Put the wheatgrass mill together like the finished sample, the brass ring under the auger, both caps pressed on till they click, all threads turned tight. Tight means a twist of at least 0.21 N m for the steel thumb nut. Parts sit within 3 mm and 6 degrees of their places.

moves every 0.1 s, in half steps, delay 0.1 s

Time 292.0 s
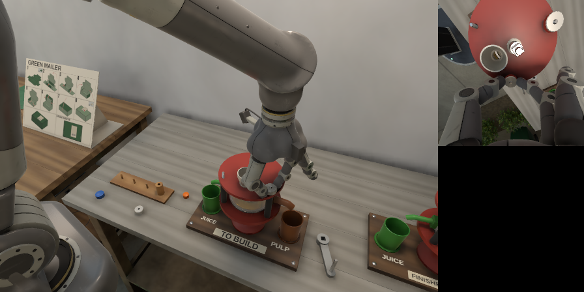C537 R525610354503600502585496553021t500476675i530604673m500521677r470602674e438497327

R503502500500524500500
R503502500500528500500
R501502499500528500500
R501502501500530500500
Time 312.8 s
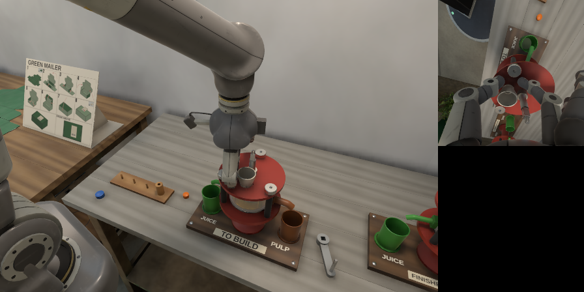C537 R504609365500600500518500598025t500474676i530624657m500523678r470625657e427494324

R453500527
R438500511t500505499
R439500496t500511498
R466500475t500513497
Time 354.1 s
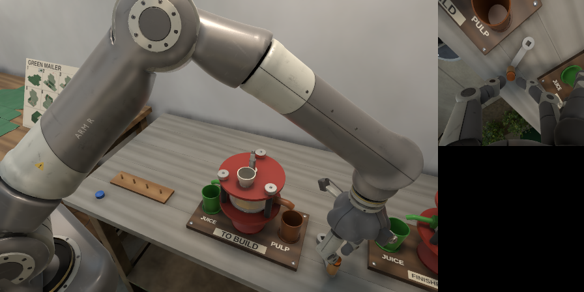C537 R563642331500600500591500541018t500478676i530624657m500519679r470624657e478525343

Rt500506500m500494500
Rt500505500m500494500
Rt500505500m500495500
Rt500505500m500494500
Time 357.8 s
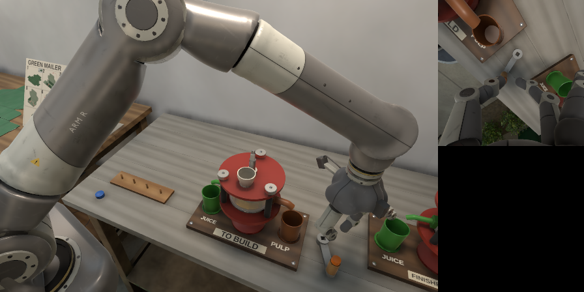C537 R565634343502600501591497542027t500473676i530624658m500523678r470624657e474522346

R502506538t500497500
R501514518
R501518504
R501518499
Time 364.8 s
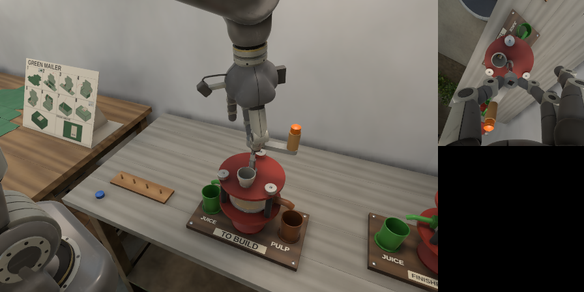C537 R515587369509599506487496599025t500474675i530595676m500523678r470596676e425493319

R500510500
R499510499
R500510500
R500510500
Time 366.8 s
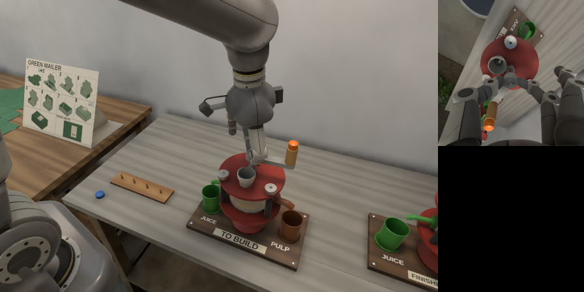C537 R515598369509599505486496599025t500474675i530595676m500523678r470596676e428494322

R500500500
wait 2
R500500500500502500500
R500500500500504500500
R500498500500508500500
R500498500500512500500
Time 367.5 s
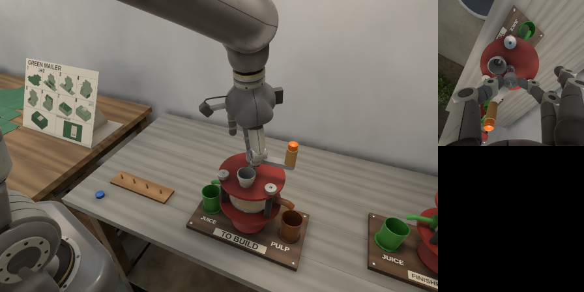C537 R515598369509599505488496599025t500474675i530595676m500523678r470596676e428494322

R500498500500512500500
R500500500500508500500t500517494m500474490r500499500
Rt500506498m500491497
Rt500499500m500501500r500501500
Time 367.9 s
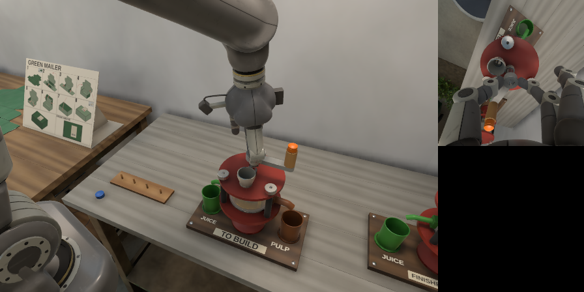C537 R515598369509599505496496600025t500474675i530595676m500523678r470595676e428494322

Rt500498500m500502500r500501500
Rt500497500m500502500
Rt500496500m500503500
Rt500493500i500513493m500507500r500514492
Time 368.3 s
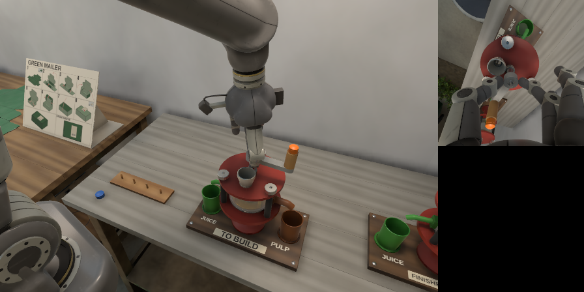C537 R515598369510599504496496600031t500471676i530595676m500526678r470596676e428494322

Rt500495500i500520489m500506500r500518489
Rr500522486
Ri500516489r500516489
Ri500511492r500511492
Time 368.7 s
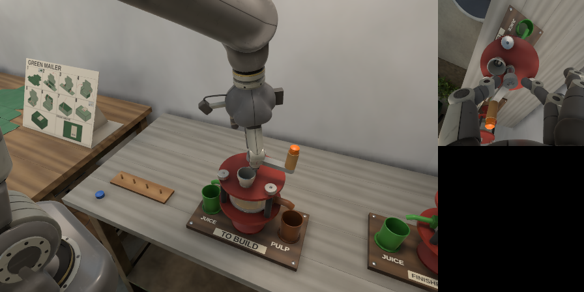C537 R515598369510599504496496600042t500466676i530612667m500532678r470613666e428494322

Ri500509493
Rr500502498
Rr500501499
Ri500501499r500502498
R500498500r500503497
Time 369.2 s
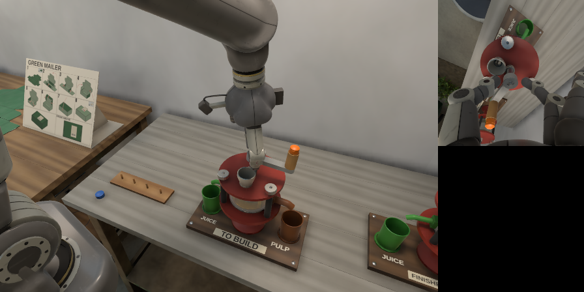C537 R515598369510599504496496600043t500466676i530624657m500532678r470622659e428494322

R500488500
R499478499m500499500r500502498
R497474500t500504499i500499501m500493498r500502498
R492478503t500502500i500500499m500497500r500503497
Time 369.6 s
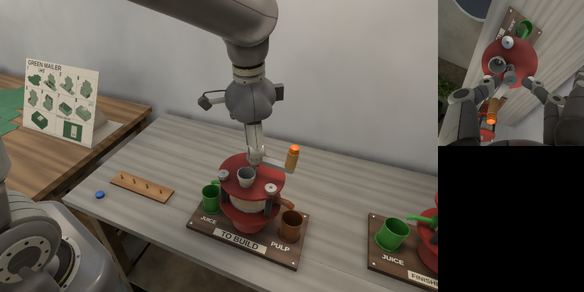C537 R515595369510599505496496600042t500466676i530625657m500532678r470622660e427494321

R469488509500498500500t500505499i500498501m500493498r500502498
R441496514499496501500t500500501i500501499m500501501r500504497
R411498521500494503500m500502501r500505496
R390500529500492503500r500503497
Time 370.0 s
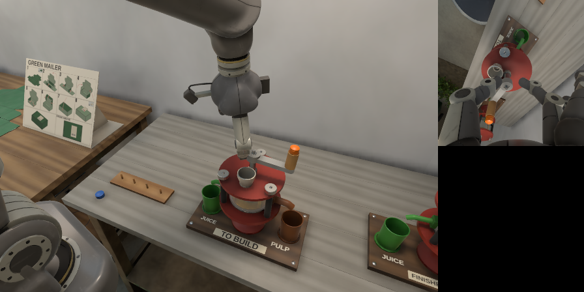C537 R503592373509599505493496600036t500468676i530625657m500528678r470624658e421492314

R381500531499490504500r500501499
R377500533499490504500r500501499
R376502531499492504500r500503497
R376504531499492504500
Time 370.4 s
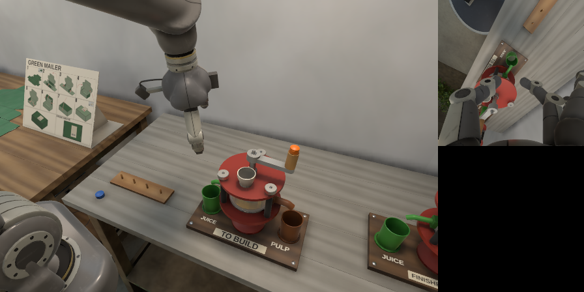C537 R479593379507600505487496599038t500468676i530625657m500529678r470623659e415492305

R378518537500490506500
R383536541500490506500
R386554541499492504500
R390570540499492504500
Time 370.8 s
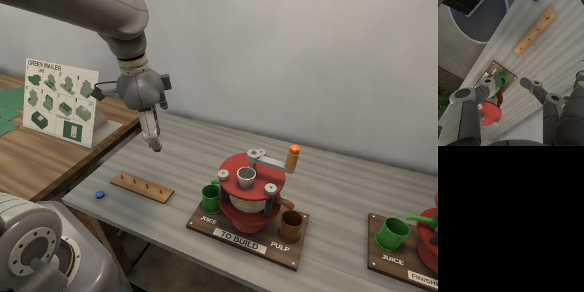C537 R453598387505600504480497598038t500468676i530625657m500529678r470622659e411493300

R391578536500492506500
R393582529500492506500
R391582519501492504500
R390584514501494504500
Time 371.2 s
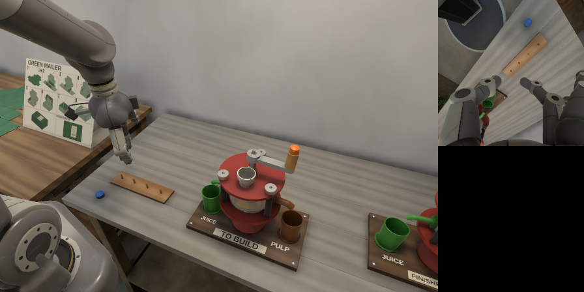C537 R426617394503600503473498596038t500468676i530625657m500529678r470622659e413492311

R393582517501494504500
R395584523500492506500
R407590523500492506500
R424592520501494504500
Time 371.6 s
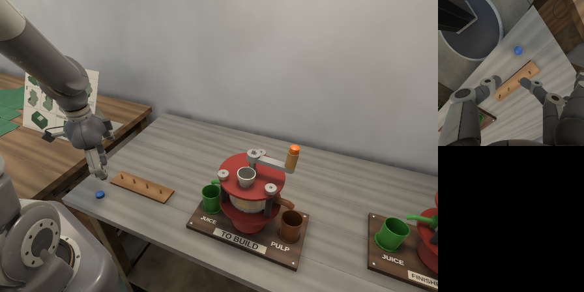C537 R403636398501600502469498595038t500468676i530625657m500529678r470622659e413494330

R451582513e486526588
R476568507
R492544503
R500522503
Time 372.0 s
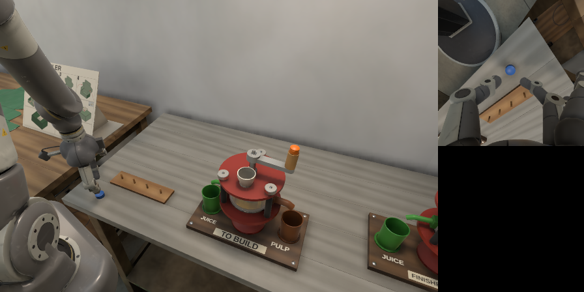C537 R396651400500600502467498594038t500468676i530625657m500529678r470622659e411499346

R501508501
hold
hold
hold
R499504499
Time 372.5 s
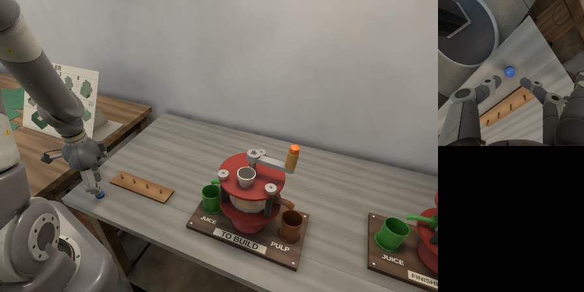C537 R396652400499600503467497594038t500468676i530625657m500529678r470622659e411499347

R497510497
R497518497
R497526497
R496530499
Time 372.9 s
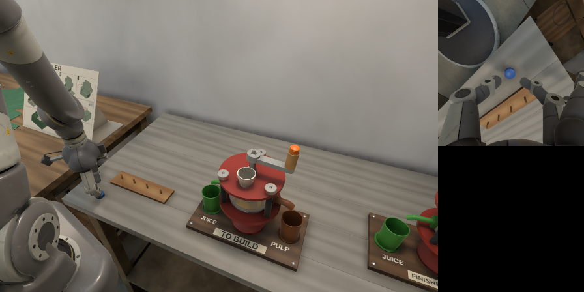C537 R396654400499600503467497594038t500468676i530625657m500529678r470622659e411500349

R499530499
R500522500
R500512500
R500504500
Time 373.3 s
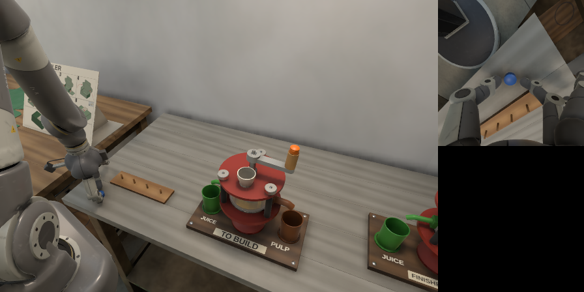C537 R395660399499600503467497595038t500468676i530625657m500529678r470622659e409503355

hold
Rt500506500m500495500r500502498
hold
Rm500495500
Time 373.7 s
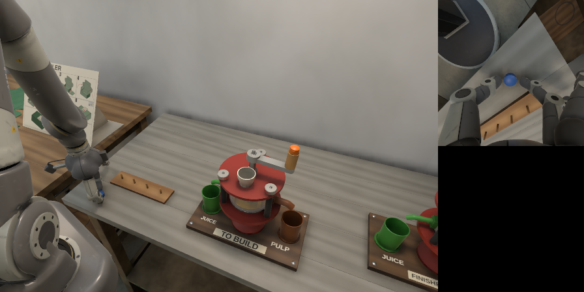C537 R395660399499600503467497595032t500471676i530625657m500526678r470621660e409503355

Rt500506500m500495500r500503497
Rt500506500m500495500
Rt500506500m500495500
Rt500502499m500497499
Rt500504498i500496504m500493497r500502498
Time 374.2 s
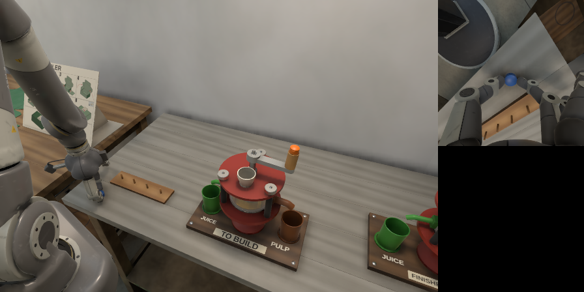C537 R395660399499600503467497595024t500475677i530625657m500522679r470621661e409503355

Rt500506497i500493506m500490496r500497503
Ri500493506m500491497r500493505
Rt500507498i500492506r500492506
Ri500492506r500492506
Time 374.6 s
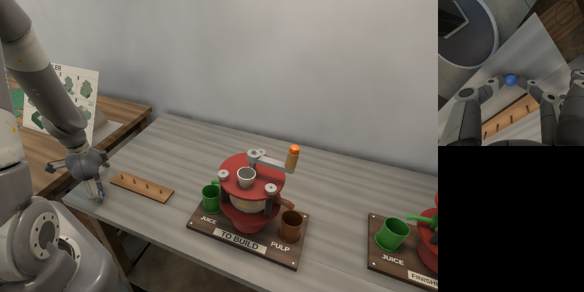C537 R395661399499600503467497594023t500475676i530618662m500521678r470615665e409503355

Ri500492506r500492505
Ri500492505r500494504
Ri500492505
R500496500i500492505r500496502
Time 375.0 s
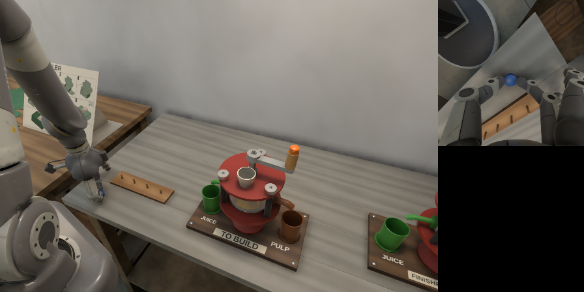C537 R395661399499600503467497594022t500475676i530608669m500521678r470607671e409503355

R500488500i500492505r500497502
R504468499
R508440497m500491497r500497501
R524418493500504500500i500499500r500499500
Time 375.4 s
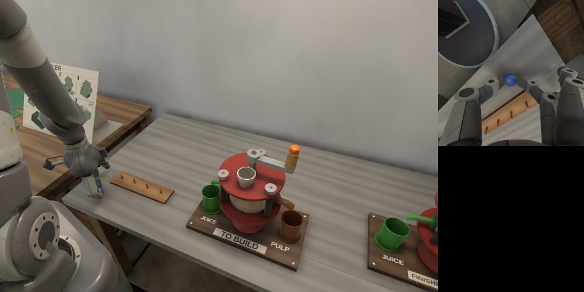C537 R396653399499600503467497594022t500476676i530600675m500521678r470603673e411500347

R547406487499510501500
R569404484499514501500i500499500r500497501
R585408480499516499500i500497501
R593412480499516499500r500495502
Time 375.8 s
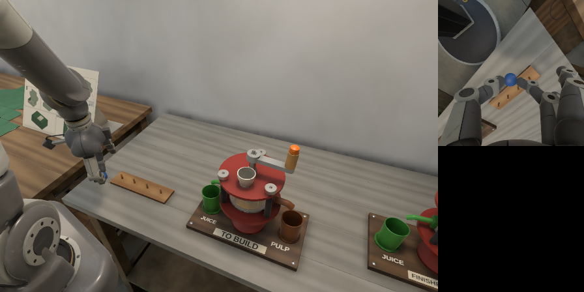C537 R408635396499600504475496597022t500476676i530598675m500521678r470600674e414494330

R598414484497518500500i500497501r500495502
R600416487497518500500
R603416484499518499500
R599416477499520499500
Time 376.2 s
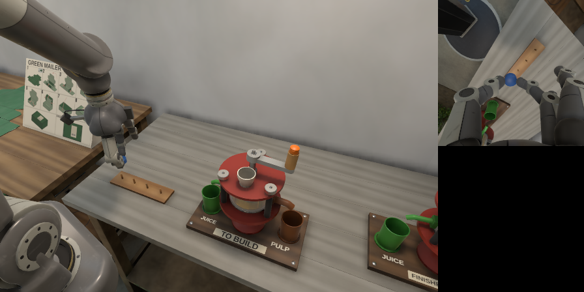C537 R429616393499600504487496599022t500476676i530595676m500521678r470595676e413492311

R597416470499520499500
R596416469497518497500
R597416470497518497500
R599418471499518499500
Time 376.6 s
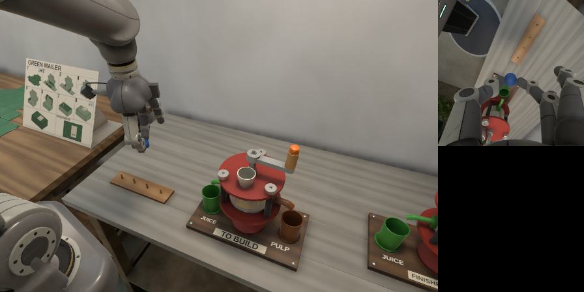C537 R452595386500600504503496600022t500476676i530595676m500521678r470595676e411493300

R603422473497520500500
R610436474497520500500
R616458474499522499500
R622478471499522499500
